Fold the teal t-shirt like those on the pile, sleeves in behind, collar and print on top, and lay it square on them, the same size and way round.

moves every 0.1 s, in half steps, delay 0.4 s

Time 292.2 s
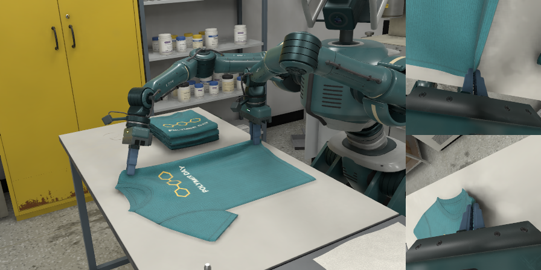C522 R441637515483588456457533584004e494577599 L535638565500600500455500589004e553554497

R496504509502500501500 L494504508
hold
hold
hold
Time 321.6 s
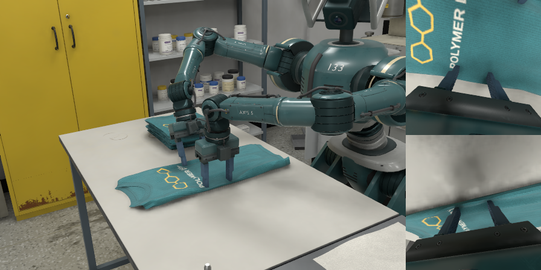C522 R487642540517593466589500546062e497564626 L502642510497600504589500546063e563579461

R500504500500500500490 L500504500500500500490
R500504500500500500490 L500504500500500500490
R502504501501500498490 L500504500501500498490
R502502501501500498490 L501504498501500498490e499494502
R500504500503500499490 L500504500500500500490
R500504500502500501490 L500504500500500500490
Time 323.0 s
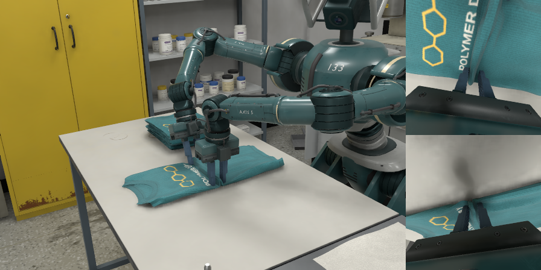C522 R487642540517593466589500545020e497564626 L502642510497600504589500546023e563578461

hold
hold
hold
hold
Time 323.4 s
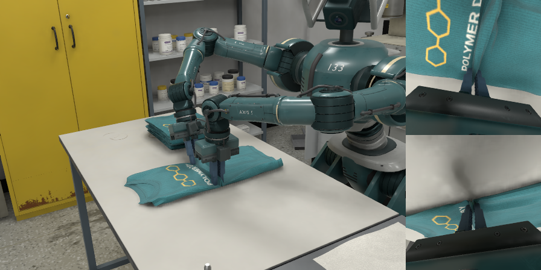C522 R487642539517593466589500545008e497564626 L502642510497600505589500546008e563578461

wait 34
R497496501501500503500 L498496499499500502500
R496486499499500504500 L497488498498500503500
R493480496498500503500 L493480496498500503500
R490476493498500503500 L489474495498500503500
R486474493497500505500 L487472494499500504500
R486472493497500505500 L486472493499500504500
R486470493498500503500 L485472490498500503500
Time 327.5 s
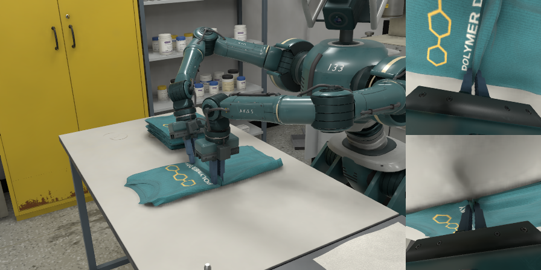C522 R487641539516593466589501545007e497563626 L502641510496600504589502545008e563577461

R484468492499500504500 L484470492497500505500
R482468490498500506500 L481466492496500507500
R479464488496500507500 L479462488496500507500
R475462488494500508500 L476462486496500507500
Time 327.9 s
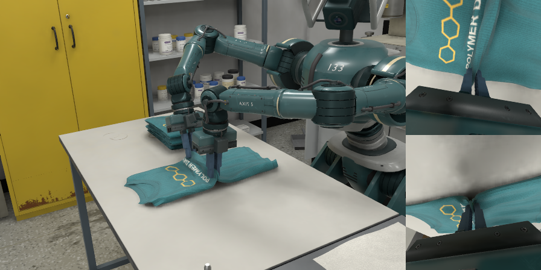C522 R484635538513592464589505545007e498561627 L499635508493600503589505545008e563574461

R471458485496500509500e506482492 L471458485496500509500
R470456484496500509500e506480487 L470456484496500509500e498476511
R468456483496500507500 L468456483494500508500e494476515
R468456483496500507500 L468456483494500508500e495478514
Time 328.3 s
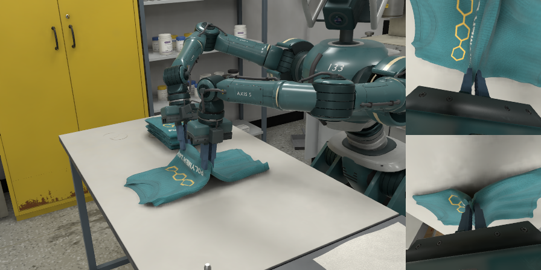C522 R480628536509592463589509545007e499559626 L495628506489599500589510545008e563571462

R470456484496500509500 L468456483496500509500e497480512
R470456484496500509500 L471458483496500509500
R470458484496500509500 L470458484496500509500
R468458483494500508500 L468456483493500510500
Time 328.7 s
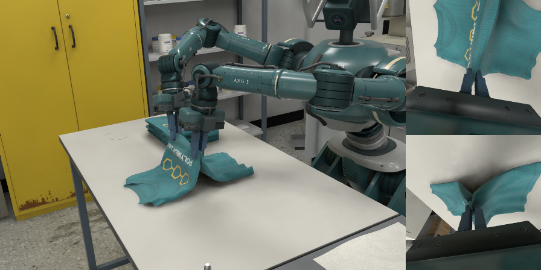C522 R473618532503591460588516545007e499556624 L489618503483598497588517545008e562566465

R468458483494500508500 L468458483493500510500
R470458484496500509500 L470458484495500511500
R471458485496500509500 L471458485495500511500
R476458489494500508500 L477458487495500511500
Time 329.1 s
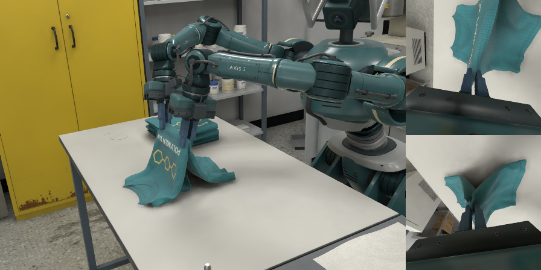C522 R466609529498590457587524544007e500553621 L482608499476597494586524544008e561562468

R482458490496500507500 L481458489495500511500
R486458493497500508500 L486456493494500508500
R489458495 L490458493496500507500
R491458496498502503500 L491458496497500508500e505476511
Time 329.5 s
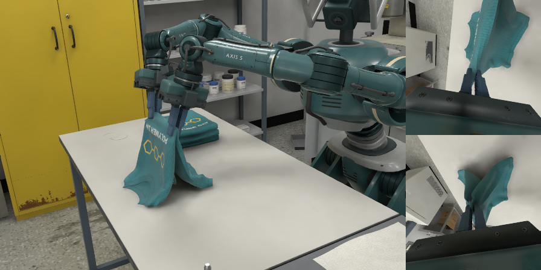C522 R460599525492588454585531544007e500552617 L475599496469594490584532543008e560559471

R493458496497502505500 L493458496497500508500
R495458497497500505500 L495458497496500507500
R495458497498500503500 L495458497497500505500
R497458498499500504500 L496458499497500505500
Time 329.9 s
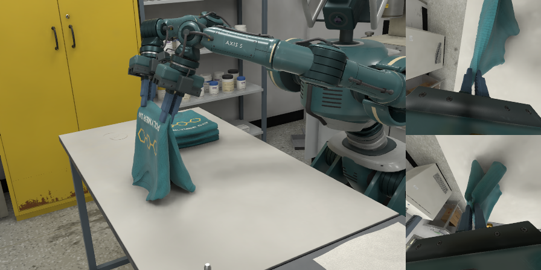C522 R456590524488587452583535543007e501549615 L471590494463592487582539541008e560556474

R498460499499500504500 L498460499496498507500
R497474501498500503500e508488496 L498476499
Re506492499 L498492499
R500500500 L500500500
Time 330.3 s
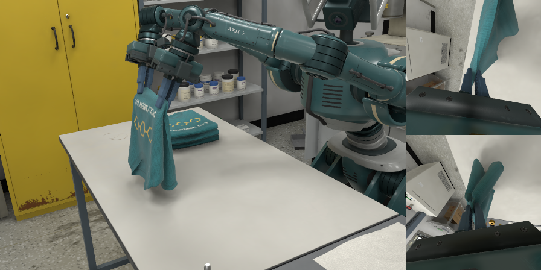C522 R455581523485585450582539541007e503547613 L470580493458590485580544540008e561551476

hold
hold
hold
hold
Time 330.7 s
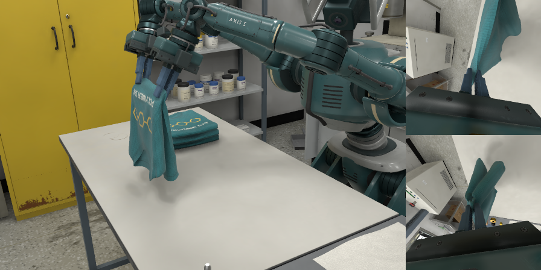C522 R454575523483585450581541541007e504544612 L469575493456588483579547540008e561550478

hold
hold
hold
hold
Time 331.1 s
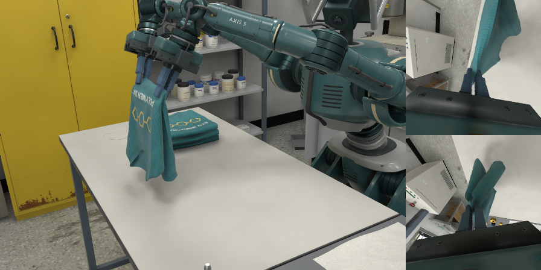C522 R454575523483585450581541541007e504544612 L470575493456588483579547540008e561549478

hold
hold
hold
hold
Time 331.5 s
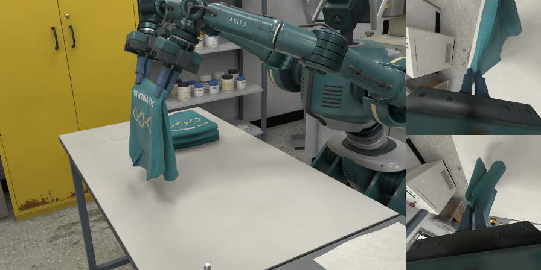C522 R454575523483585450581541541007e504544612 L470575493456588483579547540008e561549478

hold
hold
hold
hold
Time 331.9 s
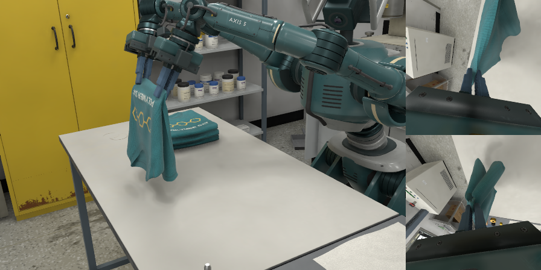C522 R454575523483585450581541541007e504544612 L470575493456588483579547540008e561549478

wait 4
R504500505500504500500 L499498502500506500500
R509498511500510500500 L498498506501512503500
R512496515500512500500 L500498507501512503500
R514496515500512500500 L500496507499512502500
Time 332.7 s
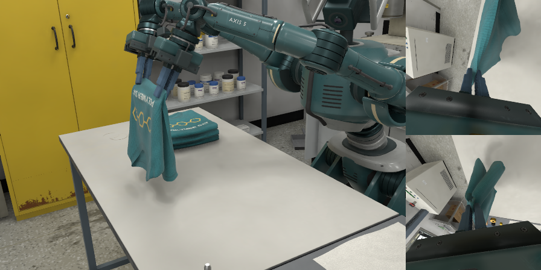C522 R454575523483585450581541541007e504544612 L470575493456588483579547540008e561549478

R513498516500516500500 L498496511499516502500
R517494518500520500500 L497496512499518502500
R520494521500520500500 L498496513499520502500
R522496522500520500500 L499494516499520502500
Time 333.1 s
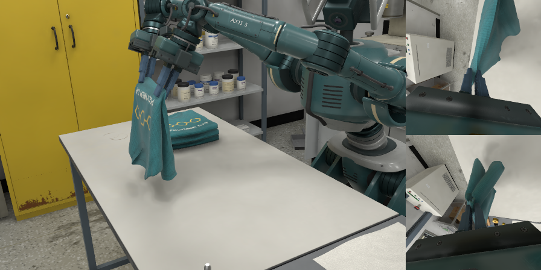C522 R457575525480585451584541535007e505543615 L469575494454588486581548534008e562550476

R522496522500520500500 L497494515501520503500
R522494522500520500500 L497496515501520503500e503498495
R522494522500520500500 L497496515499522502500
R522494522500522500500 L498494518499522502500
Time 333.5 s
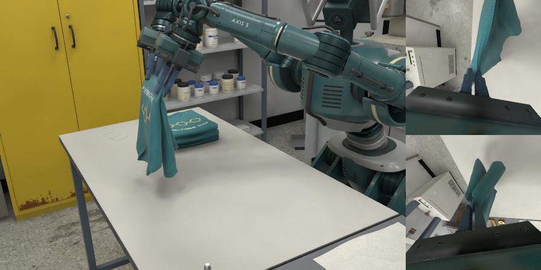C522 R460574529473585454588541523007e508539621 L469574497451587493584549522008e562551475

R523494520500522500500 L497496519501522503500
R523496520500522500500 L497496519501522503500
R523496520501522498500 L497494519501522503500
R521494519501522498500 L497494519501522503500
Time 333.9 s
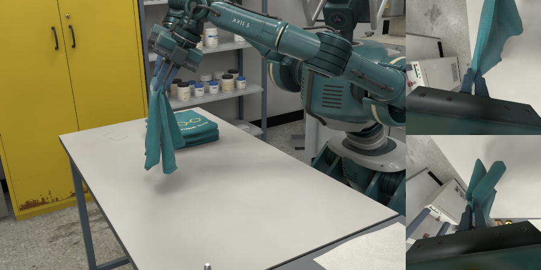C522 R465573534466585459591541509007e512535626 L468572501450586500586550508008e562551475

R522494517500522500500e512490508 L497496519501522503500
R525496517500522500500e509494508 L497496522501522503500
R524494518500522500500e507494507 L496494524499522502500
R522494517502522501500e505498503 L497494522499522502500
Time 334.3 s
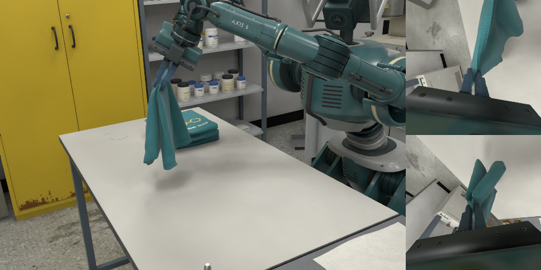C522 R470572539460585465591540493007e517531629 L468571505449585509585552494008e562552474

R520496516500522500500e506496502 L497494522501522503500
R522496515500522500500e504496501 L498496521501520503500
R523494513500522500500e501498498 L499494523501520503500
R522494515500520500500e504496498 L498496525501520503500
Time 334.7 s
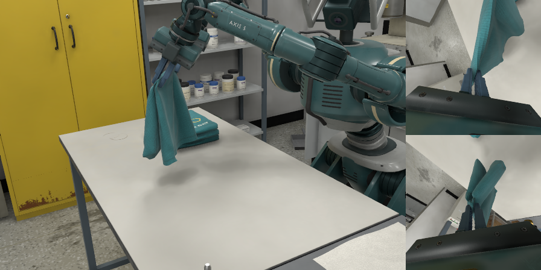C522 R475570542454585472589541478007e519530630 L467570510450585518582553479008e560553476

R522496515501520498500 L498496525501520503500
R520494513501520498500 L499496523502520501500
R519496511500520500500 L500496522502520501500
R517496511500520500500e506492494 L498496521501520503500
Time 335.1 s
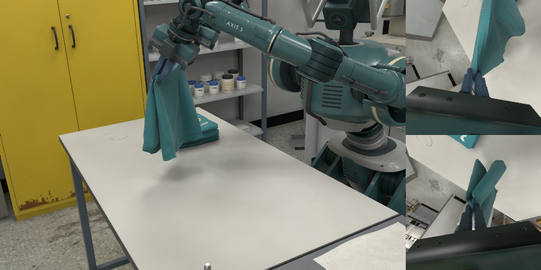C522 R480569546450585480584541463007e520529631 L467569515452583526577555467008e559554478

R515496510500516500500e499500494 L498496521501516503500
R512498508500514500500e496502495 L499496516502512501500
R511498505500512500500 L500496514502512501500
R509498504500510500500 L501498513501512503500
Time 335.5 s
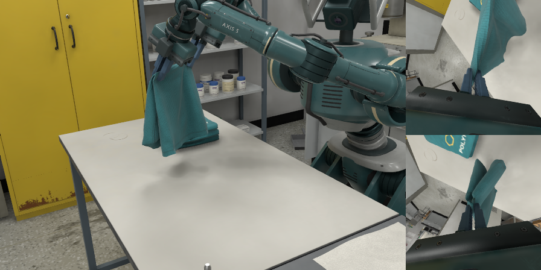C522 R485568548448585488577540451007e522526630 L467568520455583534570556456008e557555481

R507498504500508500500 L500498507
L499498502500502500500
L500500500
hold
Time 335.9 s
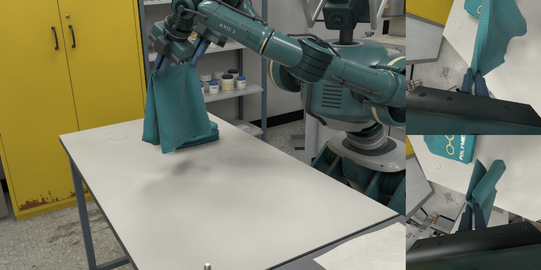C522 R487568550447585493572540444007e522526629 L466568524458582540564557450008e555555485

hold
hold
hold
B500497497
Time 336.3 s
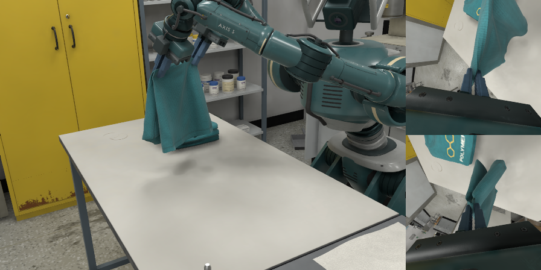C522 R488568550447585495571540442007e523526628 L467568525459582541563558448008e555555485

B500493493
R499500502 B501488487
B502482481
L499500502 B503477477
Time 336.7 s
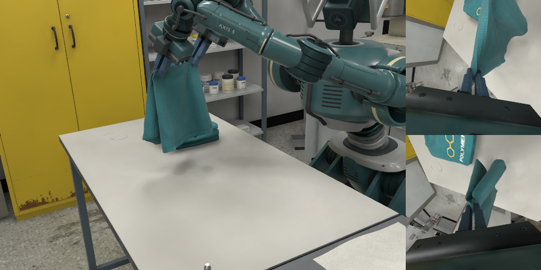C522 R488568550447585495571540442007e523526628 L466568525459582541563558448008e555555485

B503474473
B503471469
B503468466
B503465464
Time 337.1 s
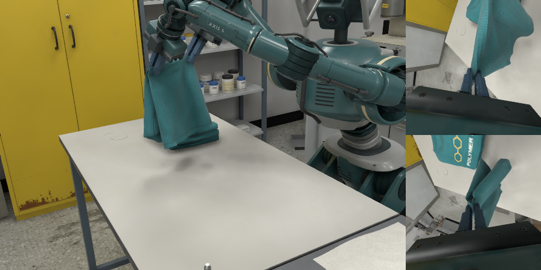C522 R484568561447585497568540439007e523526636 L461568536461582542561558446008e549555492

B503464463
B503465463
B503465463
B503466464
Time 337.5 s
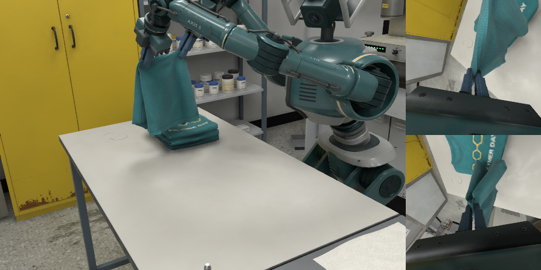C522 R477568585447585503561540432007e522526654 L452568563465582546555558440008e536555508

B503468466
B503471469
B503474473
B502478477
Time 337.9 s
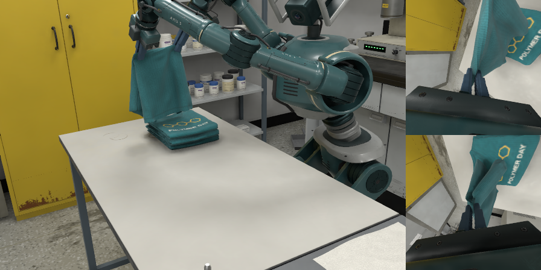C522 R472568614448585508553540425007e525526678 L444568595471582550548558434008e521555531

B502483482
B501488487
B501493493
hold
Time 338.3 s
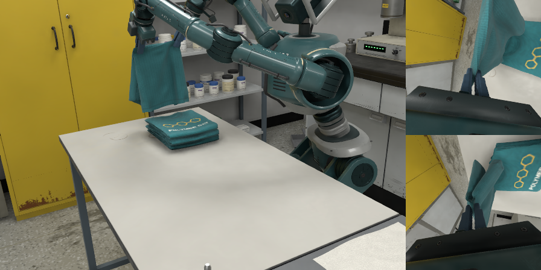C522 R470568637449585513546540421007e529526696 L441568620475582552542558430008e511555551

hold
hold
hold
hold
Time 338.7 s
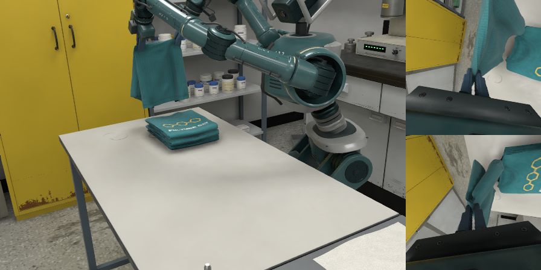C522 R470568646449585515543540419007e532526704 L440568630477582553539557428008e508555560

hold
hold
hold
hold
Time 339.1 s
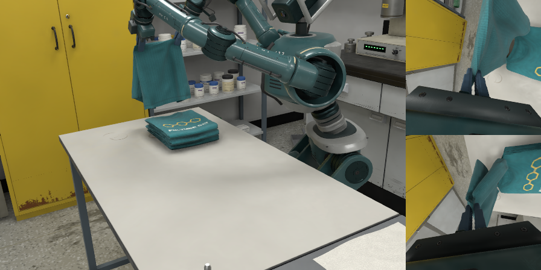C522 R470568645449585515544540419007e532526704 L440567629477582553539558428008e508555560

hold
hold
hold
hold
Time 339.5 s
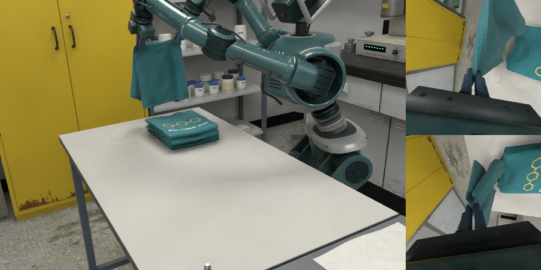C522 R470568645449585515543540419007e532526704 L440568629477582553539558428008e508555560

hold
hold
hold
hold
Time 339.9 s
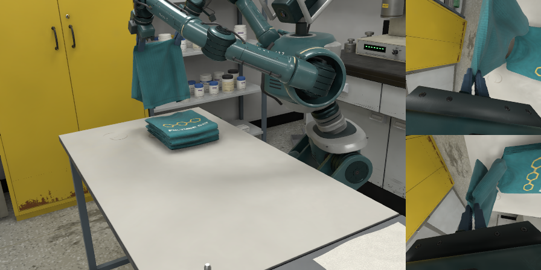C522 R470568645449585515544540419007e532526704 L440568629477582553539558428008e508555560

hold
hold
hold
hold
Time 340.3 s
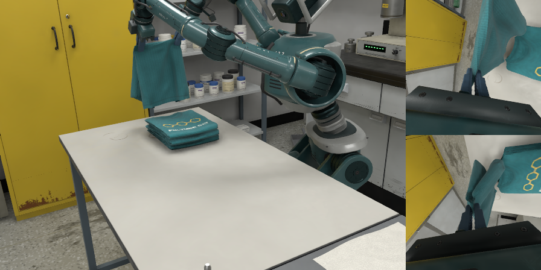C522 R470568645449585515544540419007e532526704 L440568629477582553539558428008e508555560

R493510510 L491510513
R487518520 L483518525
R485522522 L483524525
R490522515 L489522517
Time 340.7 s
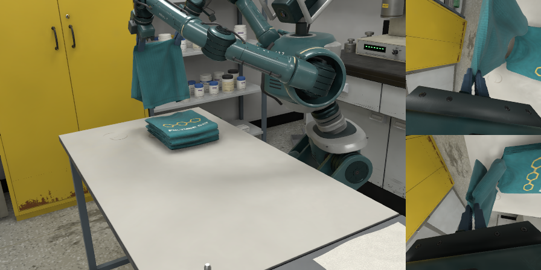C522 R470568645449585515544540419007e532526704 L440568629477582553539558428008e508555560

R496524507 L494522506
R498526503 L498526503
R499524502498500499500 L500524500
R500520500 L500522500
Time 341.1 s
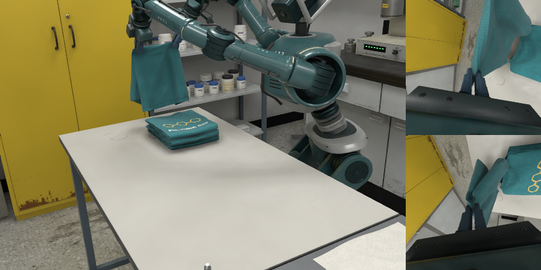C522 R467571649449585515543540419007e531528707 L438572634477582553539558428008e508557566

R503516495498500499500 L502518497
R507514490 L505512489
R510510482498500499500 L509510480
R514508476 L514510476
